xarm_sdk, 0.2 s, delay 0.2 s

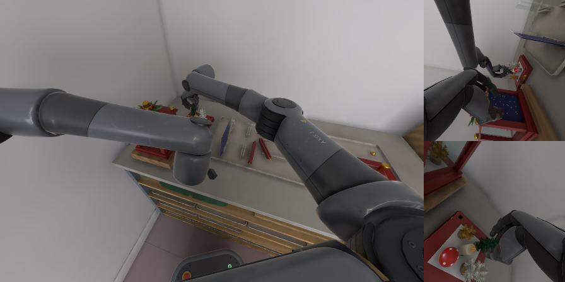R 791 -33 93, 21 -20 -96, 58 81 -4, 27, tips 17 25 124, 25 69 125, 6 68 124, -13 41 60. L 497 33 163, 56 50 -66, -82 45 -35, 17, tips 17 -23 124, 25 -69 125, 6 -44 75, -13 -40 67. Base. Camera 129 -15 516, 68 -13 -72, -18 -98 0
right.set_servo_cartesian([791.0, -32.8, 93.4, -177.5, 16.5, 145.0])
right.set_gripper_position(236)
right.move_thumb(16.5, 25.0, 123.9)
right.move_index(25.5, 68.5, 124.6)
right.move_middle(5.6, 67.7, 124.3)
right.move_ring(-13.3, 41.3, 60.2)
left.set_servo_cartesian([497.1, 32.6, 162.8, -151.9, 41.2, -99.3])
left.set_gripper_position(148)
left.move_thumb(17.0, -23.1, 123.8)
left.move_index(25.5, -68.7, 124.7)
left.move_middle(5.6, -43.8, 75.2)
left.move_ring(-13.1, -40.4, 66.8)
base.move(0.0, 0.0, 0.0)

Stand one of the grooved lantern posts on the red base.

right.set_servo_cartesian([791.2, -32.7, 105.3, -177.5, 16.5, 145.0])
right.set_gripper_position(252)
right.move_thumb(16.6, 23.5, 123.8)
right.move_index(25.1, 69.0, 124.6)
right.move_middle(5.6, 69.2, 124.3)
right.move_ring(-13.2, 39.8, 66.2)
left.set_servo_cartesian([496.9, 32.7, 162.9, -151.9, 41.2, -99.2])
left.set_gripper_position(147)
left.move_thumb(17.1, -23.1, 123.0)
left.move_index(25.3, -68.9, 124.7)
left.move_middle(5.6, -43.8, 75.3)
left.move_ring(-13.2, -39.7, 66.4)
